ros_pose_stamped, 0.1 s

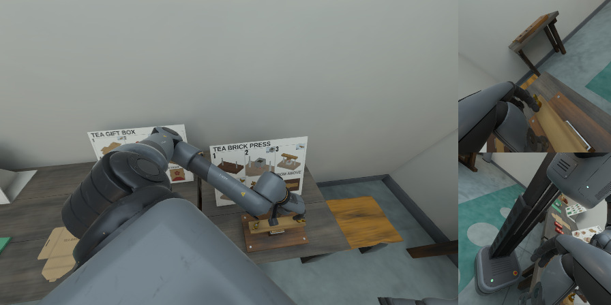R 303 -290 247, -1 1 -100, -66 75 1, 58, tips 17 9 123, 27 84 125, 6 84 124, -16 84 121. L 390 6 130, -2 1 -100, -65 76 2, 27, tips 17 -17 123, 26 -77 125, 6 -44 75, -13 -41 66. Base. Head 41 50. Camera 106 48 724, 48 42 -77, 65 -76 0
right_pose: {position: {x: 0.3028, y: -0.2897, z: 0.2474}, orientation: {x: 0.355, y: -0.935, z: -0.005, w: 0.003}}
right_gripper: {position: 0.0582}
right_thumb: {thumb_x: 0.0172, thumb_y: 0.0091, thumb_z: 0.1234}
right_index: {index_x: 0.0269, index_y: 0.0837, index_z: 0.1247}
right_middle: {middle_x: 0.0056, middle_y: 0.0840, middle_z: 0.1243}
right_ring: {ring_x: -0.0159, ring_y: 0.0838, ring_z: 0.1206}
left_pose: {position: {x: 0.3902, y: 0.0057, z: 0.1296}, orientation: {x: 0.344, y: -0.939, z: -0.007, w: 0.008}}
left_gripper: {position: 0.0272}
left_thumb: {thumb_x: 0.0167, thumb_y: -0.0166, thumb_z: 0.1234}
left_index: {index_x: 0.0263, index_y: -0.0770, index_z: 0.1249}
left_middle: {middle_x: 0.0056, middle_y: -0.0436, middle_z: 0.0747}
left_ring: {ring_x: -0.0131, ring_y: -0.0405, ring_z: 0.0664}
base: {forward: 0.0000, left: 0.0000, turn_left: 0.000}
head: {pan: 0.713, tilt: 0.879}

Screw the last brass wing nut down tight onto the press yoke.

right_pose: {position: {x: 0.3040, y: -0.2885, z: 0.2474}, orientation: {x: 0.355, y: -0.935, z: -0.005, w: 0.003}}
right_gripper: {position: 0.0581}
right_thumb: {thumb_x: 0.0171, thumb_y: 0.0088, thumb_z: 0.1232}
right_index: {index_x: 0.0268, index_y: 0.0836, index_z: 0.1247}
right_middle: {middle_x: 0.0056, middle_y: 0.0839, middle_z: 0.1240}
right_ring: {ring_x: -0.0162, ring_y: 0.0847, ring_z: 0.1213}
left_pose: {position: {x: 0.3995, y: -0.0098, z: 0.1424}, orientation: {x: 0.523, y: -0.852, z: -0.004, w: 0.006}}
left_gripper: {position: 0.0252}
left_thumb: {thumb_x: 0.0169, thumb_y: -0.0163, thumb_z: 0.1234}
left_index: {index_x: 0.0256, index_y: -0.0728, index_z: 0.1242}
left_middle: {middle_x: 0.0056, middle_y: -0.0439, middle_z: 0.0743}
left_ring: {ring_x: -0.0132, ring_y: -0.0405, ring_z: 0.0665}
base: {forward: 0.0002, left: 0.0000, turn_left: 0.001}
head: {pan: 0.711, tilt: 0.880}
